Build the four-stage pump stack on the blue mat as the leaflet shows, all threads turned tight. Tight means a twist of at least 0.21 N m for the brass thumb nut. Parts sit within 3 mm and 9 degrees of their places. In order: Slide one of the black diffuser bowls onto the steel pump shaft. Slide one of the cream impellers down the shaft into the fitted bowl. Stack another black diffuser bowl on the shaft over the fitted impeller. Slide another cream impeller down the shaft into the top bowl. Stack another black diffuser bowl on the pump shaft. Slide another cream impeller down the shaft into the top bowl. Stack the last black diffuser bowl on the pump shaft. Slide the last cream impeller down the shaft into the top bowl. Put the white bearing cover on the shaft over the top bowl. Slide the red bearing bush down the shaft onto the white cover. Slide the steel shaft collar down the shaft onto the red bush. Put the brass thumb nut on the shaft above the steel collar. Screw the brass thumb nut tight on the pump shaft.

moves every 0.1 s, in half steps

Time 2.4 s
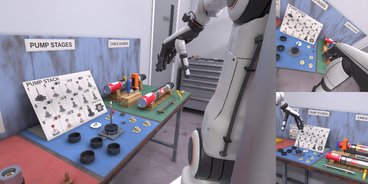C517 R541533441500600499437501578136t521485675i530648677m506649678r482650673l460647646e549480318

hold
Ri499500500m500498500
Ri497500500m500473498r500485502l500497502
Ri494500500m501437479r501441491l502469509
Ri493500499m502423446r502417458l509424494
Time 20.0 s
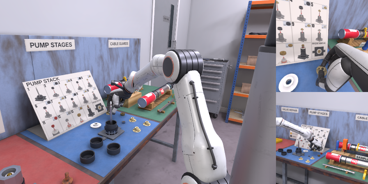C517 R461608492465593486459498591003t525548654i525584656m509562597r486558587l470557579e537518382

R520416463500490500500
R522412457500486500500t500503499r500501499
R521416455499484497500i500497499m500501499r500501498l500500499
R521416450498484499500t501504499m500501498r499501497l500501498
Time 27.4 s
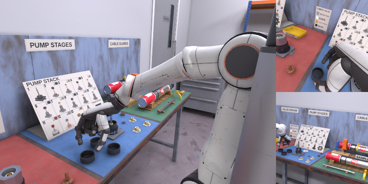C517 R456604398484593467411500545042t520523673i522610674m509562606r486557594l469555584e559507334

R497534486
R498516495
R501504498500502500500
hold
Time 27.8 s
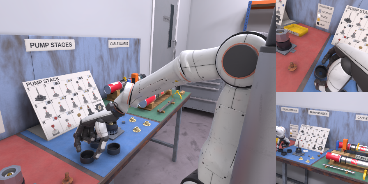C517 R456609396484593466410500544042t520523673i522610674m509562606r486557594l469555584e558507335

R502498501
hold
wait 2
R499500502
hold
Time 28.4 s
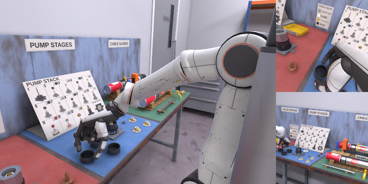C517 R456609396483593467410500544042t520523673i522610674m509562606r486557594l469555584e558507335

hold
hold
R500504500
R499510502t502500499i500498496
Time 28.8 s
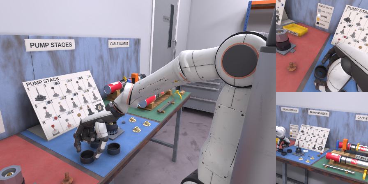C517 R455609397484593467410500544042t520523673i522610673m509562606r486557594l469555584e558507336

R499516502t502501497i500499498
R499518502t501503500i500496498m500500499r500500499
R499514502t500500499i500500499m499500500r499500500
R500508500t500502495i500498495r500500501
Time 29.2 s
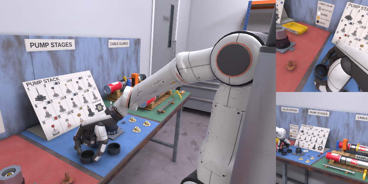C517 R455613397484593466410500544039t522524671i522607670m508562605r486557593l469555584e556507338

R502504501t500504493i500501500r500500501l501500500
Rt500505498i500496500m501500498r500500498l501500499
Rt500501495i500498495m501500500r500500499l501500500
Rt500502500i500496498m500500499
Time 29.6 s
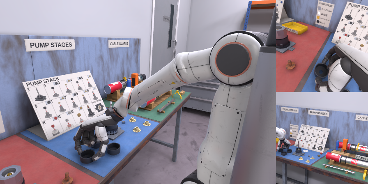C517 R455613397483593467410500544034t522528665i522605666m509562605r486557593l470555584e556507338

Rt500508499i501493499m500500496r500501497l500501497
Rt501512500i502490500r500500496l501500496
Rt501510499m500500495r500500496l501501496
R502488501t501510498i501490498m500500496r500500496l501501496
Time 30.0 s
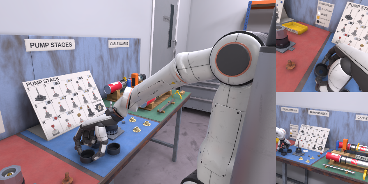C517 R455613397484593467410500544032t522530666i522604668m509562599r486557589l470556580e556507338

R502474505m500500496r500501496
R505456515t501510497i501490497m500500496r500501496l500501497
R508440527m500500496r500501496l500501497
R513424542500504500500m500500496r500501496l500501497
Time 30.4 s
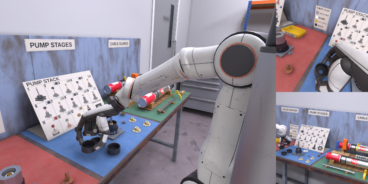C517 R456602401483593467411500545032t522530666i522604667m509562594r486558584l470558576e557507336

R515420552500506500500m500500496r500501496l500501497
R517418557500508500500
R517418562500508500500m500501497r499502498l500501498
R517420562500508500500
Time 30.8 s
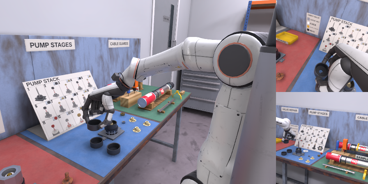C517 R460584415480593468414499551032t522530665i522604667m509563590r486560580l469559573e557507335

R519424564498508499500
R521428568499508497500i501491498m500501499r500502499
R522434572501508498500
R524450577500508500500
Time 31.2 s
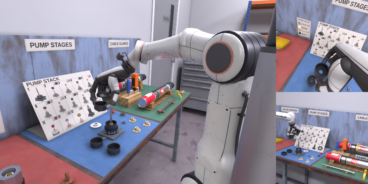C517 R463571428480593469417500555033t522530665i522604667m509564589r486561580l469559572e553507341

R529464586500508500500
R530484582500506500500
R528498573
R519506552
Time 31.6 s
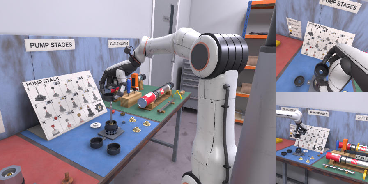C517 R470567447478593469419500559033t522530665i522604667m509564589r486561579l469559572e549508352

R511508531
R505504513
R503502503
hold
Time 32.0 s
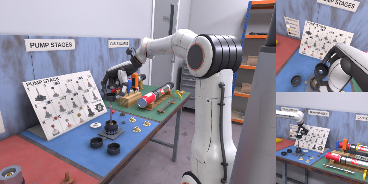C517 R471568450478593470419500559033t522530665i522604667m509564589r486561579l469559572e548508356

hold
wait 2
R501498498
R500498496
hold
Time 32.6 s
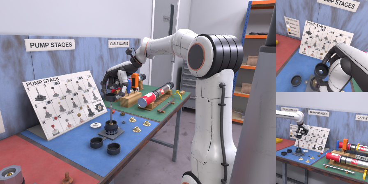C517 R471568449478593470419500559033t522530665i522604667m509564589r486561579l469559572e548508355

R501498498
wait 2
R503500499
R500504500501500498500
R500518500
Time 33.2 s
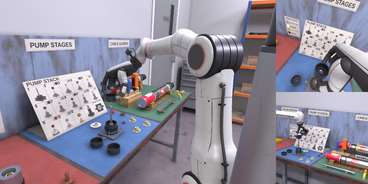C517 R471569450479593470419500559033t522530665i522604667m509564589r486561579l469559572e548508355

R501530498
R503534499
R503534499
R501542498
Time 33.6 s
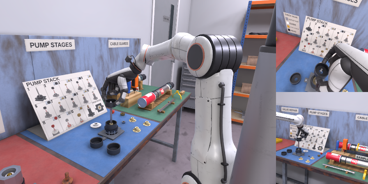C517 R471575450479593470419501559033t522530665i522604667m509564589r486561579l469559572e548508356

R501550498
R503558499
R502558501
R500558500
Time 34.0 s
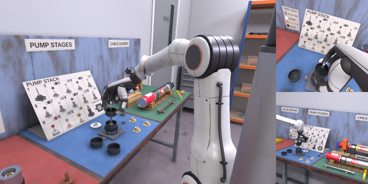C517 R471589450479593470419501559033t522530665i522604667m509564589r486561579l469559572e548509358

R501554498
R501544498
R503534499
R503520499
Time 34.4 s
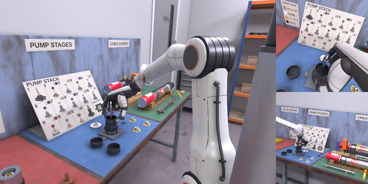C517 R471599450479593470419501559033t522530665i522604667m509564589r486561579l469559572e547509360

hold
R501500498
R501500498
hold
Ri501492498
Rt500507498i501494499
Rt500502500i500498500
Rt500499501i500500501
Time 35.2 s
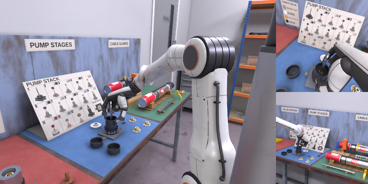C517 R471599450479593470419501559033t522530665i522605668m509564589r486561579l469559572e547509360

Rt500500502i500501503
Rt500499504i500501505
Rt500495508i501499505
Rt500496506i500501505
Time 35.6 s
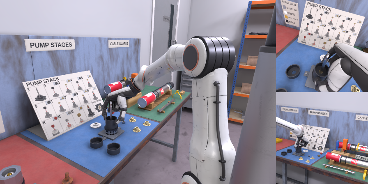C517 R471599450479593470419501559038t522525672i522606673m509564589r486561579l469559572e547509360

Rt500499503
R502496501t500499501i500502500m500499503r500499502l500499502
R503486503t500497500i500502499m500499508r500496505l501498505
R508474508500502500500t500499498i500501495m500498516r500496514l501496512
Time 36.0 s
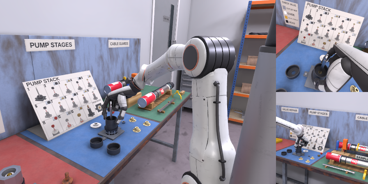C517 R471598450479593470419501559041t522523674i522609674m509562594r486558583l469557576e547509360

R520466526500506500500t501505492i501495486
R534464547500514500500t501509484i502490483m500500508
R548478566500522500500t501508484i502490488
R557494576501530503500t501508489i501490495
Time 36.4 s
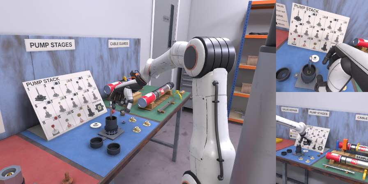C517 R479592462475593473428500569025t523533657i524597657m509562605r486557594l470555584e548509362

R558516572501534503500t501508496i501494499
R555534566502536501500t501507499i501495500
R551550560503536499500
R551560560503536499500t500503500i500498500
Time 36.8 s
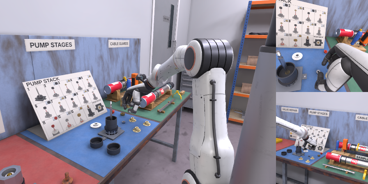C517 R489599476468593480446500584015t524541655i525592657m509562605r486557594l470555584e549510366

R544564555502530501500t500501500
R536562548503522499500t500501500
R522550531503512499500t500499499i500497499m500500499r500500499
R508534516t500501500i500499500m500500501r499500500
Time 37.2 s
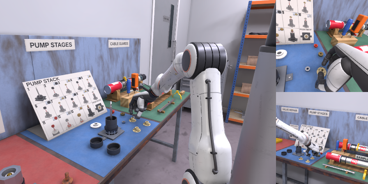C517 R497612487465592485460500592013t524542654i525590656m509562605r486557593l470555584e549513373

R504516506m500500501r500500501
Rm500500501r500500501
hold
R499498497
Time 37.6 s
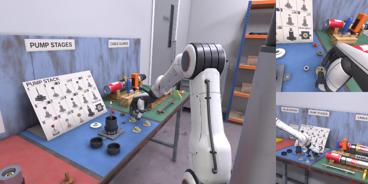C517 R497614487465593486460499592012t524543655i525590657m509561606r486557594l469555584e549513374

hold
hold
R499504502
R496510505t500502500i500498500
R496514505t500502499i500498499m500500499r500500499
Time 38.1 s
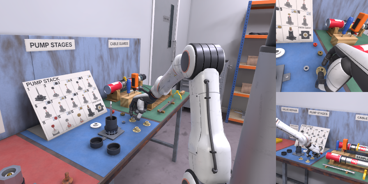C517 R496615488466593486460499592011t524543655i525590657m509561606r486557594l469555585e549514376

R499514502t500502500i500498500m500501500
R500512500t500501499i500498499m500500499
R501508498t500502499i500497499m500500496r500501496l501501497
R501502498t500503500i501495500m500500501r500500501l501500500
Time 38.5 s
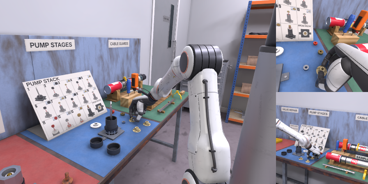C517 R496618488466593486460499592008t524546654i525588656m509562604r486557592l470555584e549514377

R501500498t500503501m500500502r500500501
Rt500503501i500496501l500500502
Rt500498500i499500500
Rt500500499i500498499m500500499r500500499l500500499
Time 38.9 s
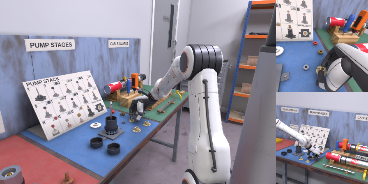C517 R496618488465593486460499592004t524548655i525584657m509561605r486557594l470555585e549514377

Rt500502499i500497498m500499495r500500496l501500496
Rt500501500i500498499
R499488497t500502500i500498500m500500495r500500496l501501496
R500474496m500501497r500501496l500501497
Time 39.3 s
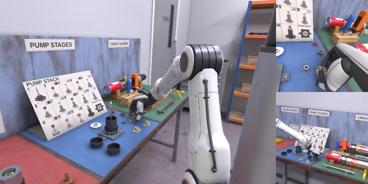C517 R496617488465593486460499592004t524547654i525583657m509561600r486557589l470556580e549514377

R496456490500498500500m500501497
R493440482500494500500t500503499i500498499m500501498
R488420471500488500500
R485414463500484500500
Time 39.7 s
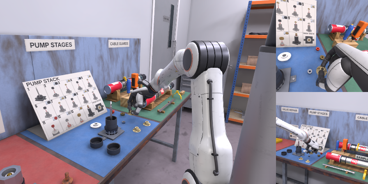C517 R495605485466593485456499590004t524548654i525583657m509562597r486558587l470557578e549512370

R480412459500478500500i501497499m500500499r499501499l500501499
R478410460500474500500t501503499m500500498r499501498
R474412459498474499500r500501498l500501498
R471418455498474499500t501504498i500496498m500501497r500501497l501500498
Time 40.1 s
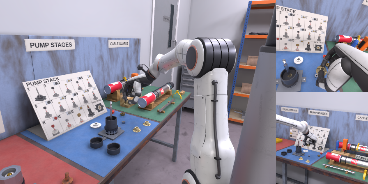C517 R489584475470593479440499580003t524548654i526583657m509562595r486559585l469558577e549510364

R465424448497472501500m500501497r500501497l501500498
R459434444497474501500l500501498
R453452437497478501500t501504499m500500498
R447466430497480501500
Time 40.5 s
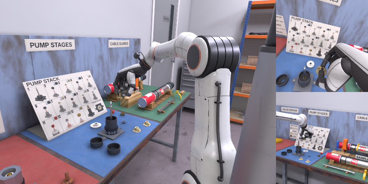C517 R480571462474593474427499568003t525548654i525583656m509563592r486559582l469559575e549509360

R450486433497484501500
R456496440499490502500
R470504457
R479504472t500503499r500501499
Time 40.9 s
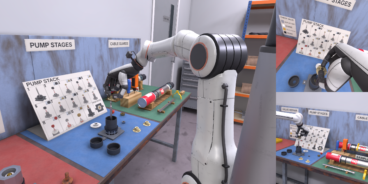C517 R471571450476593472423499564003t525548654i525583656m509563592r486560582l469559575e549508353

R493504486t500504499
Rt500503499i500498499m500500501r500500501l501499501
Rm500500503r500499502l501499502
R500500500t501502499m500499504r500499503
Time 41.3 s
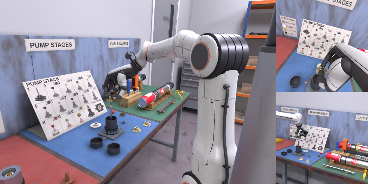C517 R471571449475593472423499564003t524548655i525583657m509563594r486559583l469558576e549508352

Rl501499502
hold
R501500498500504500500
R500502500500512500500
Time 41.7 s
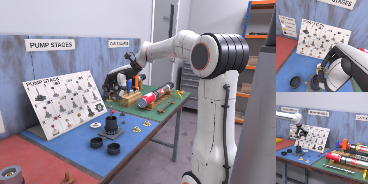C517 R471571449475593472424499564003t525548654i525583657m509562595r486559585l470557577e549508352

R500506500500512500500
R500514500
R501520498500502500500
R501524498
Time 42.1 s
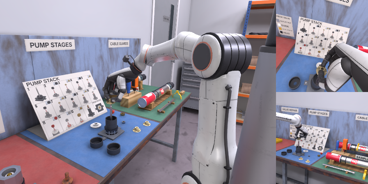C517 R470575449474593473427499569003t525548654i525583657m509562595r486559585l470557577e550507351

R502524501
R503526499
R503524499
R501526498
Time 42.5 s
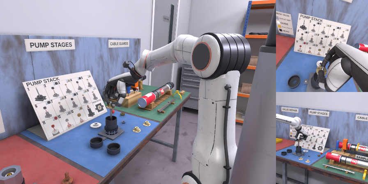C517 R470581449474593473427499569003t525548654i525583657m509562595r486559585l470557577e550507351

R500532500
R500542500
R501548498
R503548499
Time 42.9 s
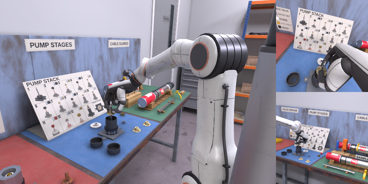C517 R470590450474593473427499569003t525548654i525583657m509562595r486559585l470557577e549508353

R503544499
R500536500
R500522500
R503512499
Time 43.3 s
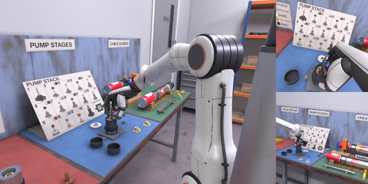C517 R470598450474593473427499569003t525548654i525583657m509562595r486559585l470557577e548508355

R501504498
hold
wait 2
Rt500501500i500499500
Rt500500499i500499500
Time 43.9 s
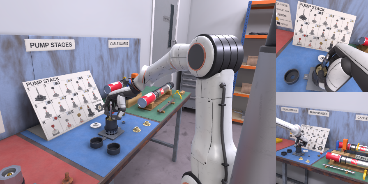C517 R470598450474593473427499569003t525548654i525583657m509562595r486559585l470557577e548508355

Rt500499500i500501500
Rt500498500i500502500
Rt500498500i500503499
Rt500497500i499503500
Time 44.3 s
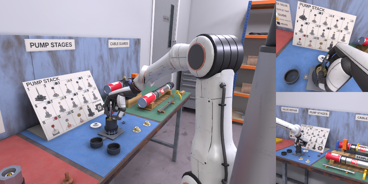C517 R470598450474593473427499569006t524546654i525585657m509562596r486559585l470557577e548508355

Ri499504500m500500503r500499503l500499502
Rm500500506r500498504
Rm499500507r500499506l500500504
Rm499499504r500500503l500500502
